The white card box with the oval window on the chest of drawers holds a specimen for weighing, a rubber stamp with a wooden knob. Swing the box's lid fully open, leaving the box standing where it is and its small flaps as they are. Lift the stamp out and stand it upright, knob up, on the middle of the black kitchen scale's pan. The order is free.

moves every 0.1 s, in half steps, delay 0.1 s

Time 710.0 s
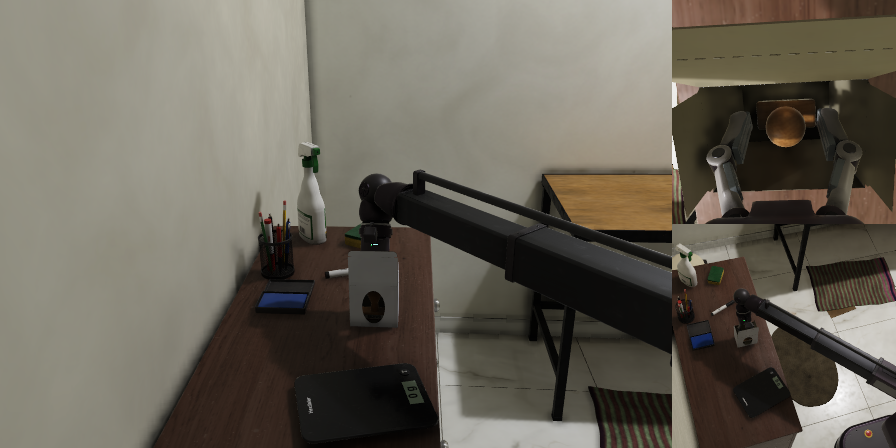C523 R512655531495589455401500511047e530612534

R500514500e500514500
hold
hold
R500500500500500500460
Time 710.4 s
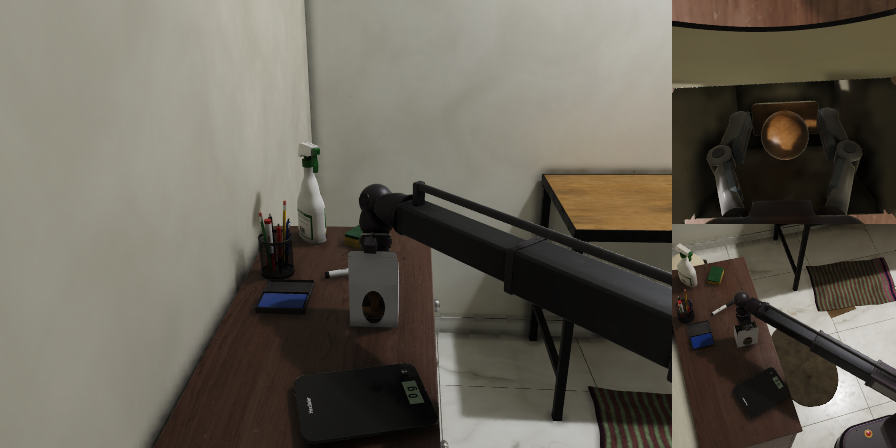C523 R512658531495589455401500511047e530614534

R500500500500500500460
R500500500500500500460
R500500500500500500460
R500500500500500500467
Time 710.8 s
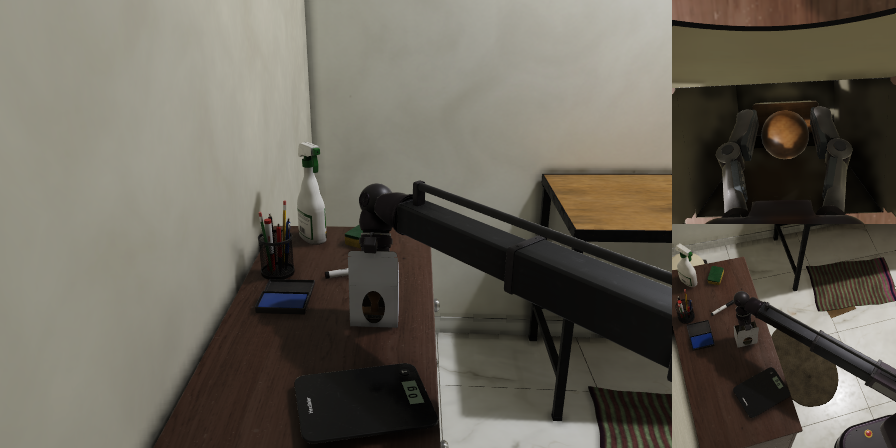C523 R512658531495589455401500511030e530614534

hold
hold
hold
R500498500
R500490500e500490500
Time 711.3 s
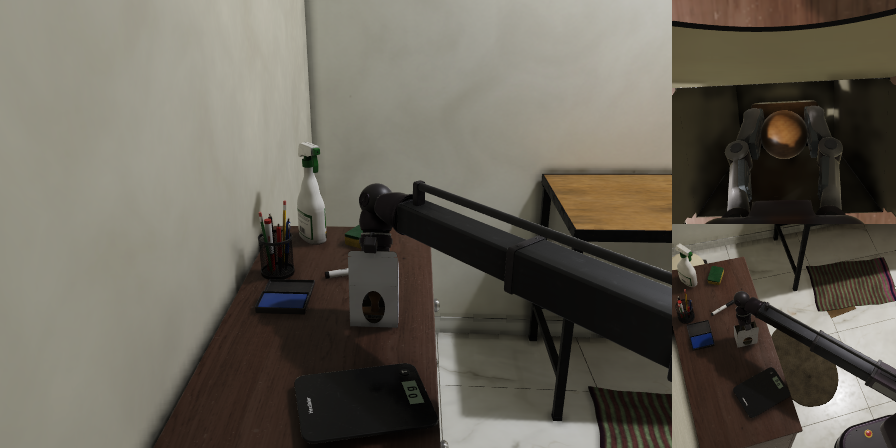C523 R512658531495589455401500511029e530614534

R500478500e500478500
R502464500e500466500
R502454500e500458502
R500446500e500456504
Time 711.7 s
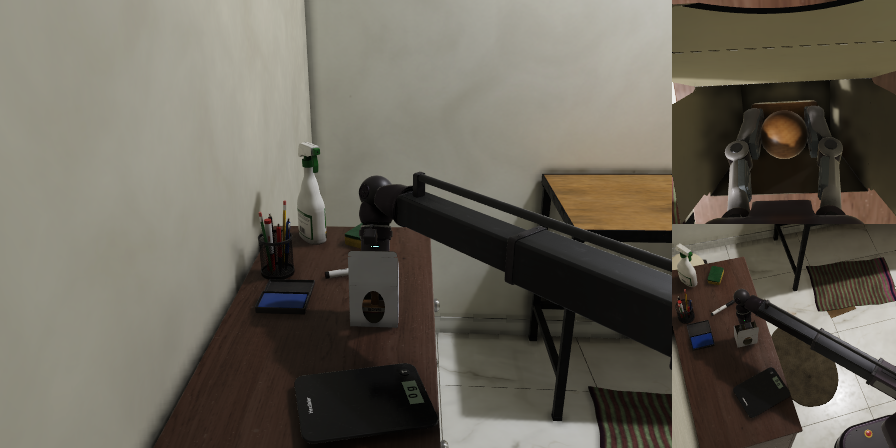C523 R512651531495589455401500511029e530607534

R500442500e500456506
R500442500e500456504
R500446500e500456502
R500444500e498456502
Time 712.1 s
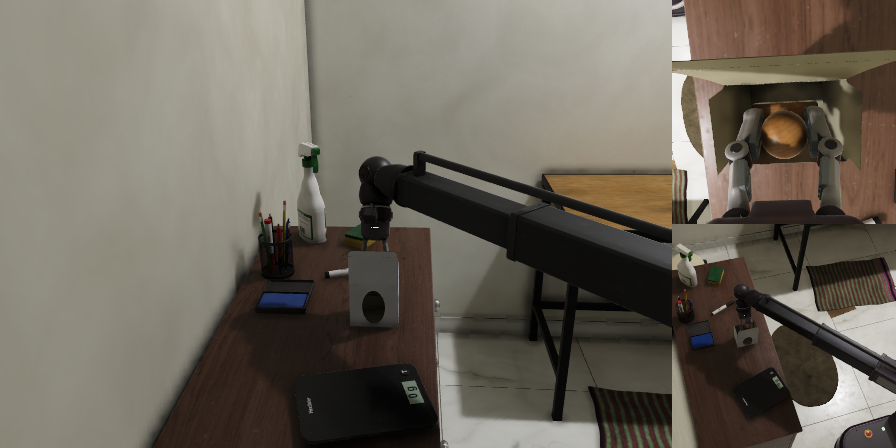C523 R512640531495588453401500511029e530597534

R500446500e498456500
R500446500e498456500
R500444500e500456500
R500446500e498456500
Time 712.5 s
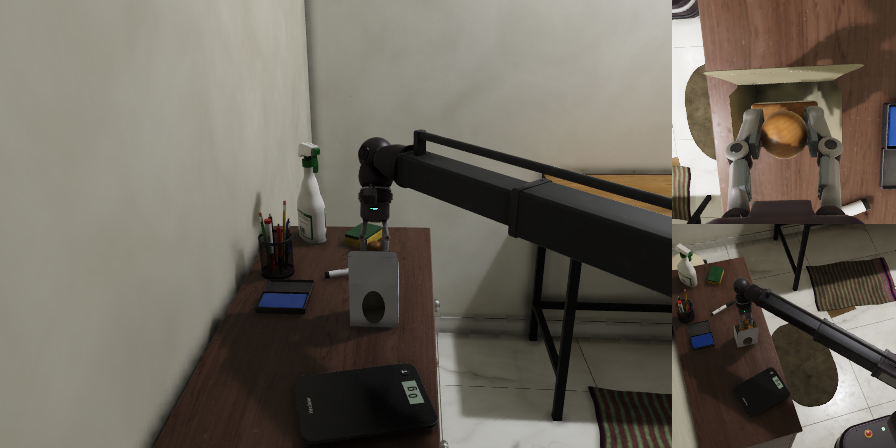C523 R512630531495588453401500511029e530587534

R500446500e500456500
R500444500e500456500
R500446500e500456500
R500446500e500456500
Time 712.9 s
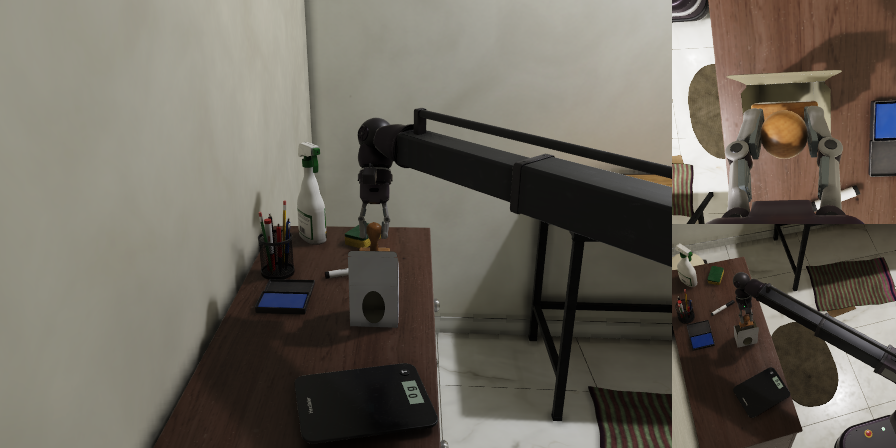C523 R512620531495588453401500511029e530577534

R500450500e500456498
R500456500e498456496
R500468500e498466496
R500484500e500484498
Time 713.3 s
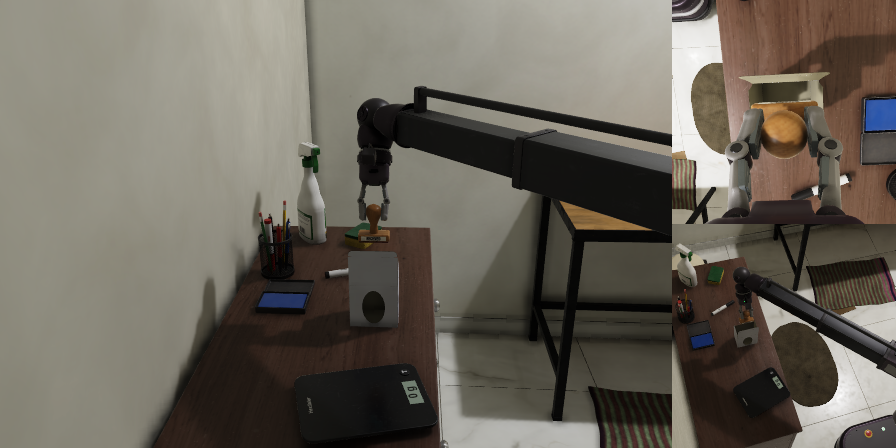C523 R512612531495589455401500511029e530568534

hold
hold
hold
R500500498
R499500488500506500500
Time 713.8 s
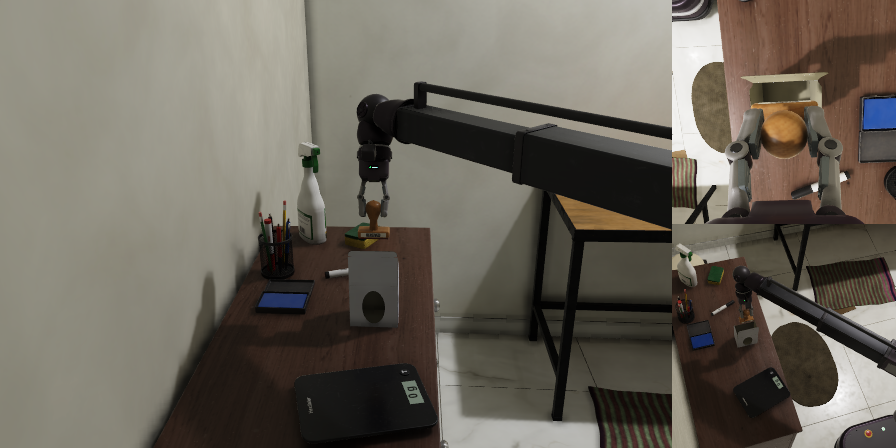C523 R512611531495589455401500511029e530568534

R495500474500514500500
R494500460500524500500
R490500451500530500500
R489500443500534500500
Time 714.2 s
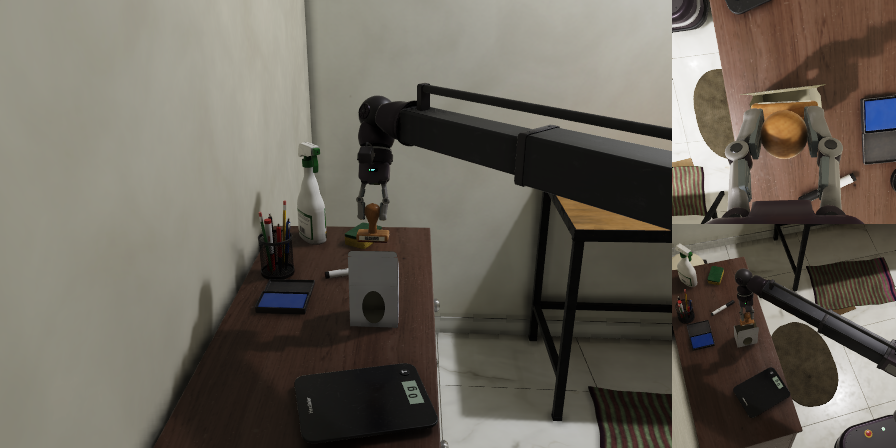C523 R511611525489589456403500524029e532568525

R487500439500534500500
R487500437500536500500
R487498439500536502500
R489498439500536502500
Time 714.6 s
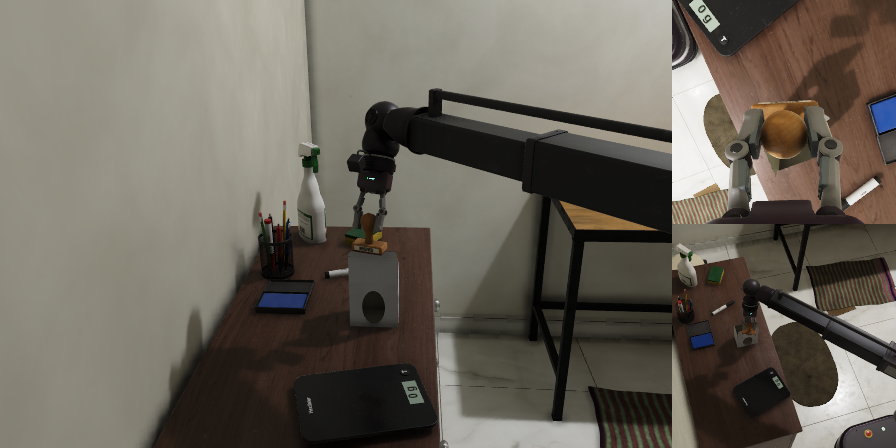C523 R508611512478589461413500549029e535568510

R489500439498536500500
R487500437498536500500
R487500439500536500500
R489498439500536500500
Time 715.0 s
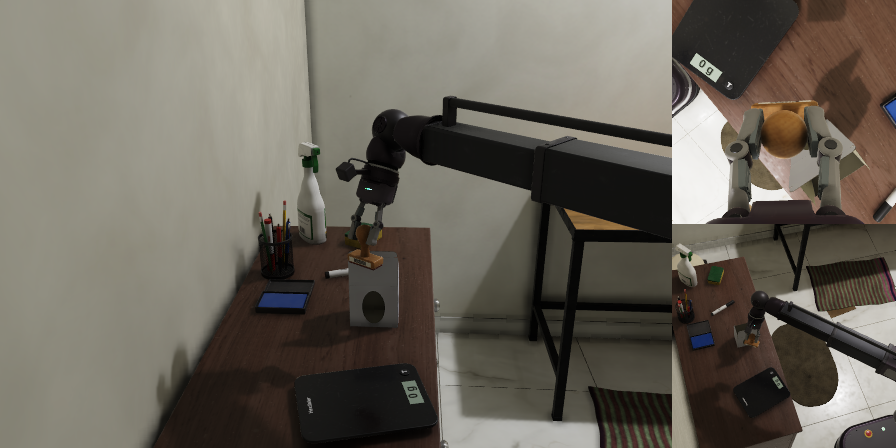C523 R505612498468589467429500570029e538568494

R489498439500536500500
R489498439500536500500
R487500437500536500500
R489500439500536500500
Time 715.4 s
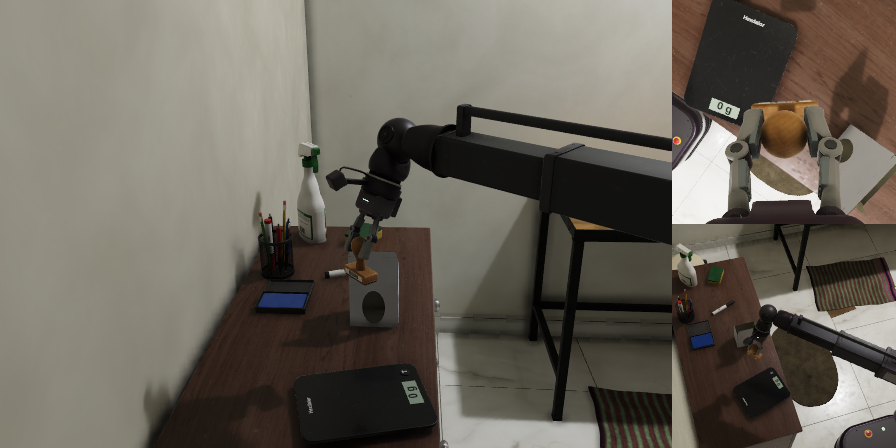C523 R502611485461589477451500587029e539568476

R489500439500536500500
R489500439500536502500
R489500439500534502500
R491498445500532500500
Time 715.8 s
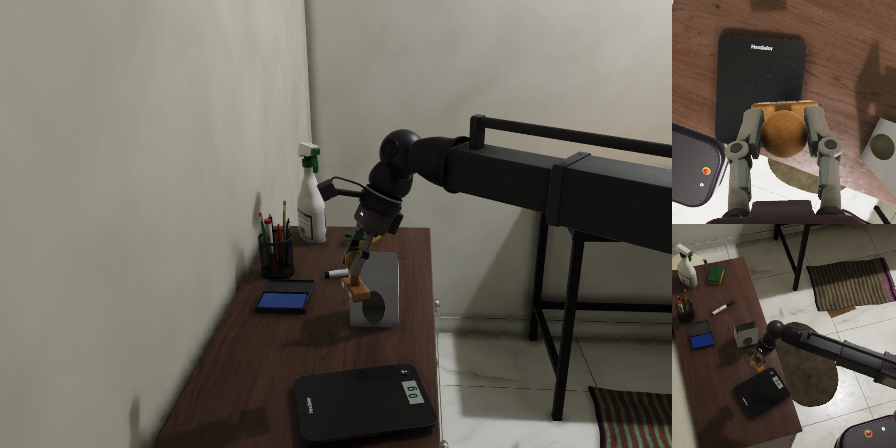C523 R500612472456589489476500597029e540568459

R490498449500530500500
R492500460500524500500
R493500470500518500500
R497500486
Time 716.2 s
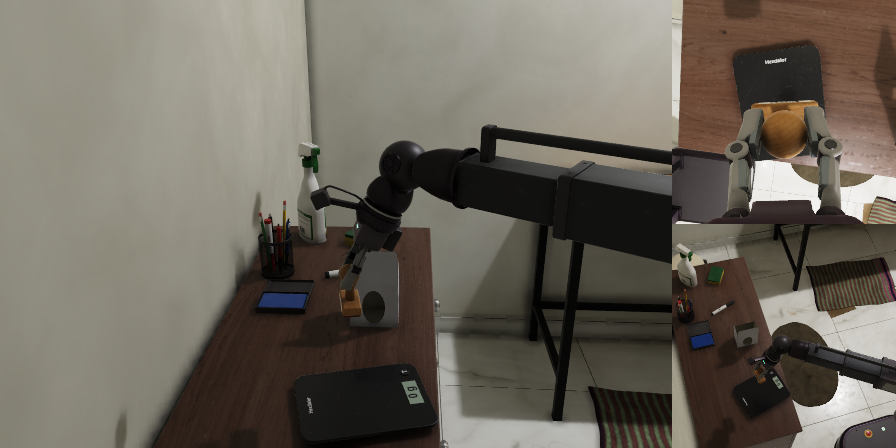C523 R498611462455589499496500600029e540568447

hold
hold
R500500500
R500506500
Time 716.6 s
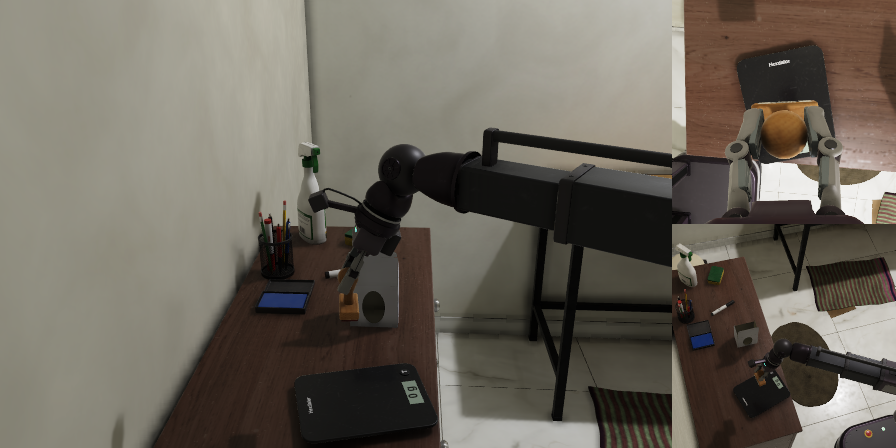C523 R498611461454589500498500600029e540568446

R500516500e500518500
R500530500e500530500
R500542500e500538500
R500552500e498544500
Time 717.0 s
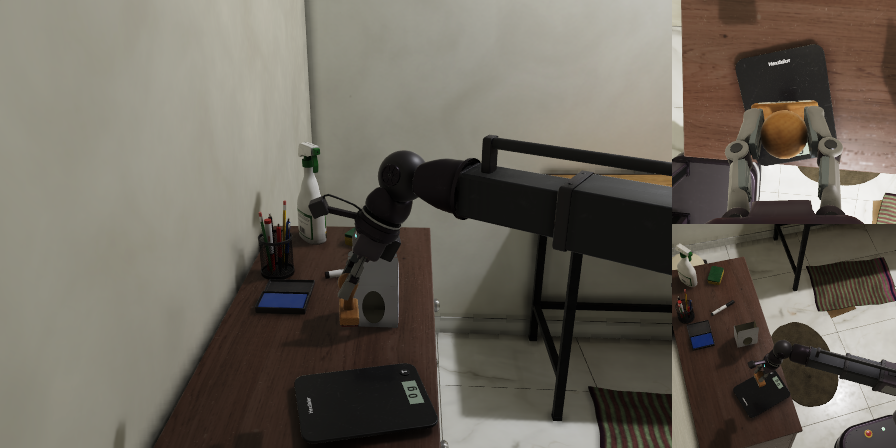C523 R498616460455589499498500600029e540574446

R500560500e494546502
R500554500e496544500
R502554500e500544500
R502552500e500544500
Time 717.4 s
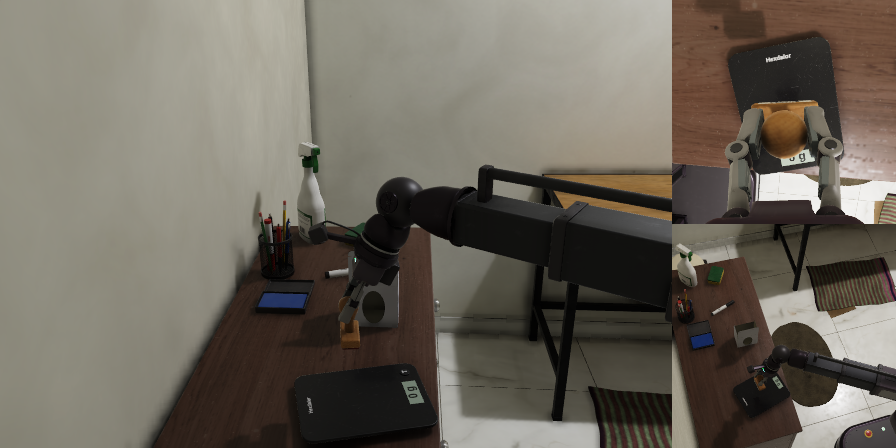C523 R497626460456590499498500600029e539584446

R500554502e498544502
R500554502e498544502
R500554500e500544500
R502554500e500544500
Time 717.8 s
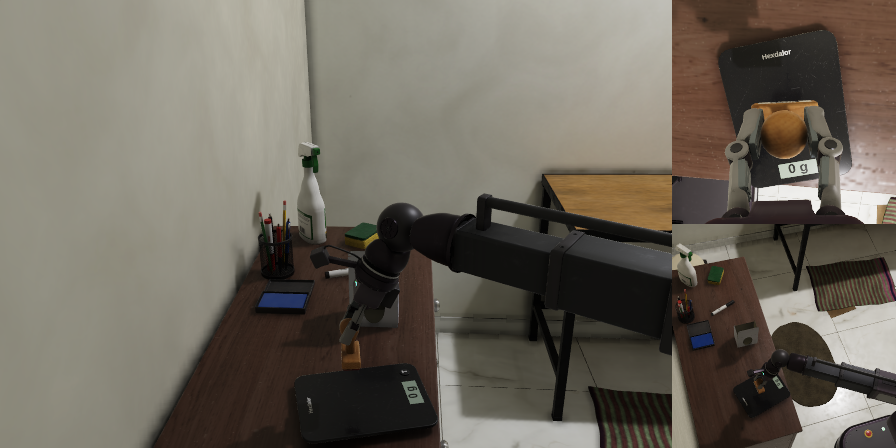C523 R498637461456590499498500600029e539594446

R500552500e500544500
R500552500e500544500
R500554500e498544500
R500550500e500544500
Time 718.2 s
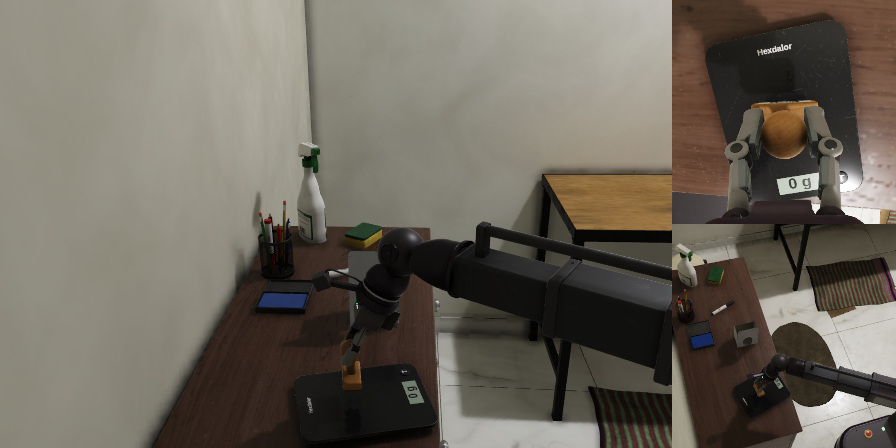C523 R498647461456590499498500600029e539604446

R500542500e504544500
R500530500e504532500
hold
hold
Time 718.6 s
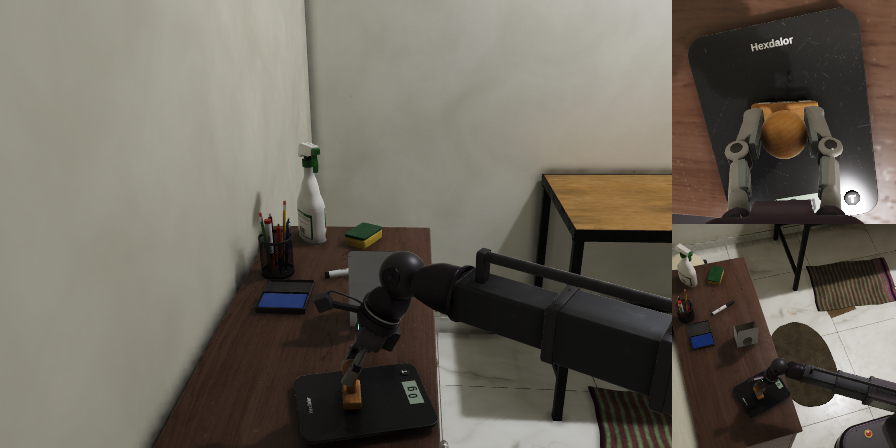C523 R498654460454589499498500600029e540611446

hold
hold
R500500500500500500527
hold
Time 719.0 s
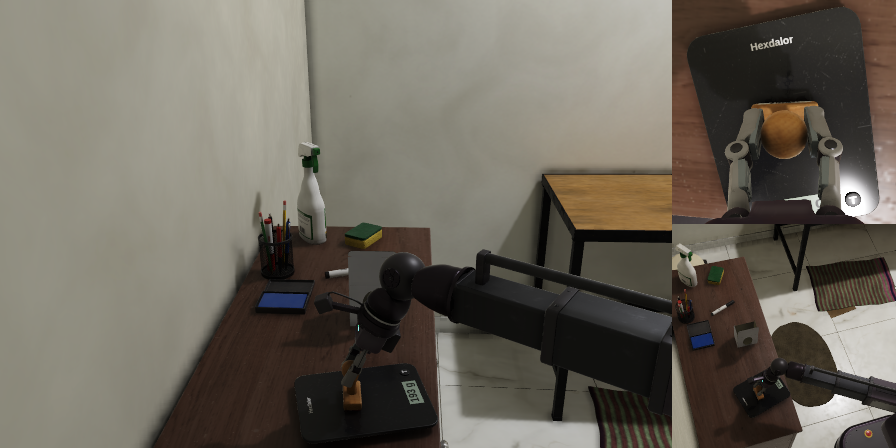C523 R498654460455589499498500600029e540610446

hold
hold
hold
hold
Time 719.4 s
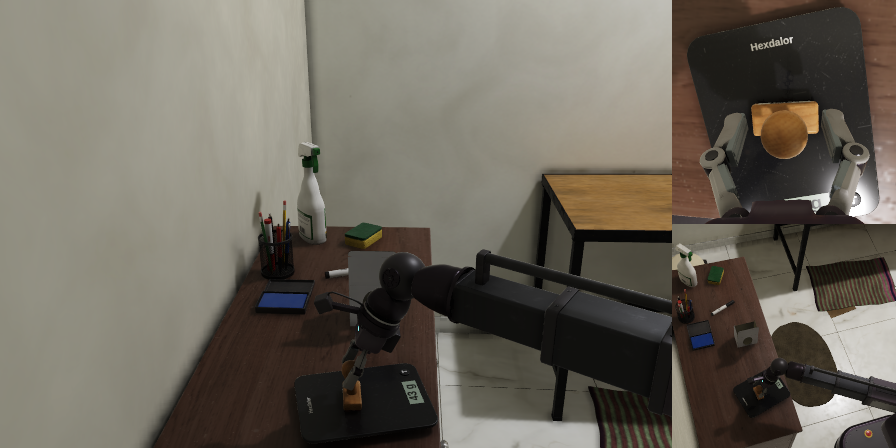C523 R498654460455589499498500600056e540610446

hold
hold
R500498500
R500486500e500486500
R500470500e500470500
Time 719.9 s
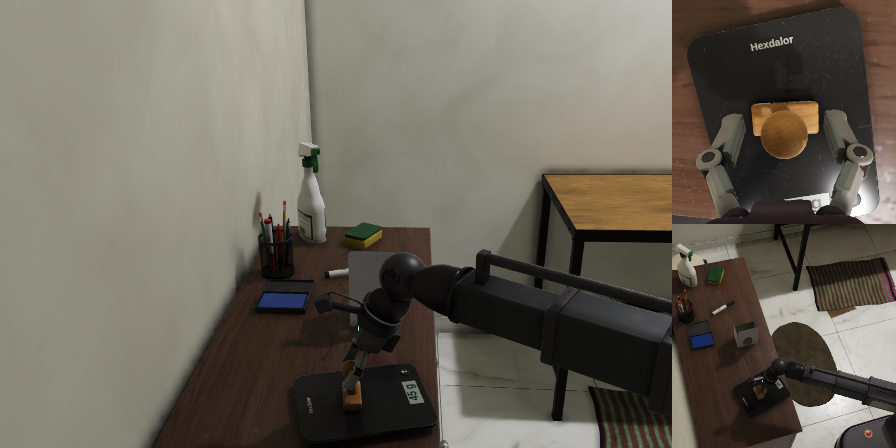C523 R498654460455589499498500600056e540609446

R502454500e502460500
R502446500e506456500
R500444500e506456500
R500442500e504456500
